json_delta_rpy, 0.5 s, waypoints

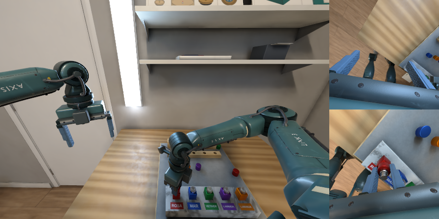R 337 -190 99, 0 0 -100, 54 -84 0, 27. L 492 62 305, 0 0 -100, 0 -100 0, 110. Base. Camera 114 -38 541, 84 -37 -40, -41 -91 0

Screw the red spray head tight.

{"right": {"position": {"x": 0.7, "y": -0.1, "z": -0.1}, "rotation": {"roll": 0.0, "pitch": 0.1, "yaw": -64.8}, "grip": 0.19}, "left": {"position": {"x": 0.0, "y": -0.1, "z": 0.0}}, "base": {"forward": -0.2, "left": 0.0, "turn_left": 0.0}}
